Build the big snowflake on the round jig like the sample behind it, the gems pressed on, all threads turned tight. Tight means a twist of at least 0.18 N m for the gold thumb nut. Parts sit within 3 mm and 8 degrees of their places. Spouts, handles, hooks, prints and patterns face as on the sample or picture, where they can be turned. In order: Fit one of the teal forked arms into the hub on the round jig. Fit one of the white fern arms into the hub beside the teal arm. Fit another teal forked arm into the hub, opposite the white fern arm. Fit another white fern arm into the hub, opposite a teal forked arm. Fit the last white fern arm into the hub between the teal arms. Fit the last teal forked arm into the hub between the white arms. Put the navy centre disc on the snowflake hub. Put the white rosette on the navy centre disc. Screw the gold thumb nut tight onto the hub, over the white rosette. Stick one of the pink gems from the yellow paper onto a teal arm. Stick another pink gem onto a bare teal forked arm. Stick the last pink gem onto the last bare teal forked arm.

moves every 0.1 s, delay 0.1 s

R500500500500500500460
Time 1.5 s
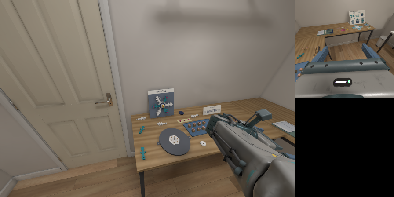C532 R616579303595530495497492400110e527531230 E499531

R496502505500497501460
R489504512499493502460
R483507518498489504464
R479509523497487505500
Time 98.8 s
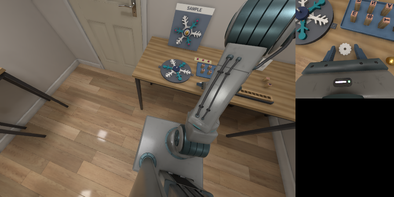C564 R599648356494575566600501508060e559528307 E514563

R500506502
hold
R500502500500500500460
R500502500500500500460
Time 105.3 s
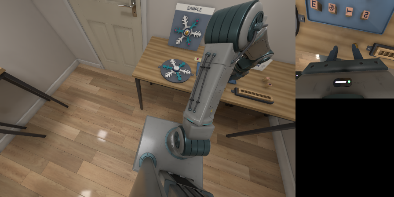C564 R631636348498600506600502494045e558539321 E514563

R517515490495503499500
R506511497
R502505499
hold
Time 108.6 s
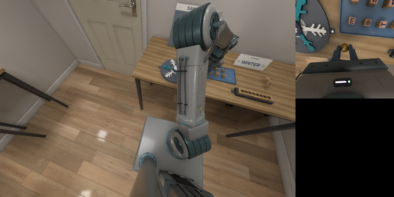C564 R593634369501600499599499489025e530538320 E514563

R450499527
R450499527
R451499528
R452500527
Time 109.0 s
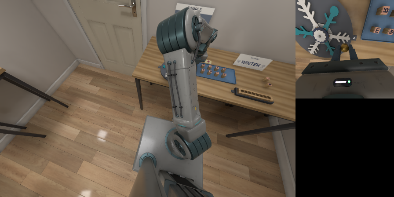C564 R572633380501600499599499489025e519540319 E514563

R456501524500500500500
R467505518
R478508512
R490507506
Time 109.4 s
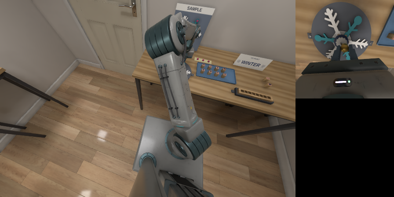C564 R558635388501600499599499489025e513544320 E514563

hold
hold
hold
hold
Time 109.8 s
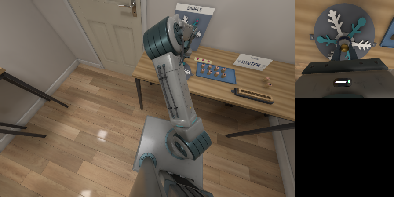C564 R557636389501600499599499489025e512545320 E514563

hold
R499504499
R498508498
R499509499
R500508500
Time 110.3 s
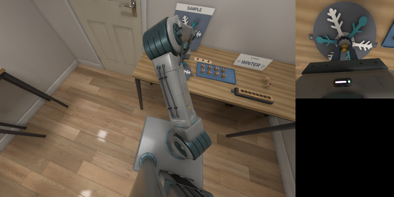C564 R556639388501600499599499489025e512545320 E514563

R500507500
R499507500
R500504500
hold
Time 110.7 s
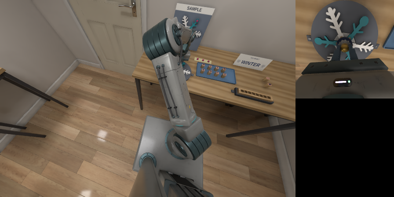C564 R557641388501600499599499489025e512546321 E514563

hold
R500502499500516500500e492507502
R499502499500533500500
R499502500500546500500
R499502500501552500500
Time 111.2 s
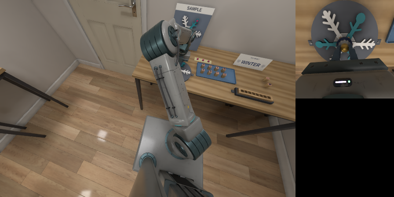C564 R557641388501600499592499460025e508550322 E514563

R499502500501555500500
R500502500500556500500
R500502500500557500500
R500502499500557500500
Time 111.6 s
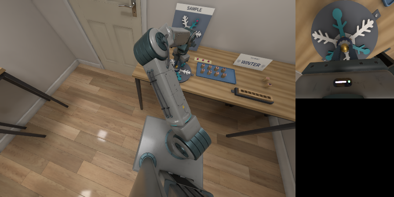C564 R557641388500600499537499407025e502556324 E514563

R500502499500557499500e485521505
R499502500500556499500
R499502500500556499500
R500502500501556500500
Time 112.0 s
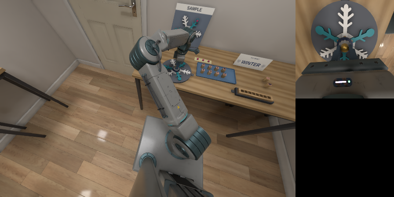C564 R557641388501600499468499405025e498562326 E514563

R500502499501557500500
R500502499500557500500e490520505
R500502499500557499500
R499502499500556499500
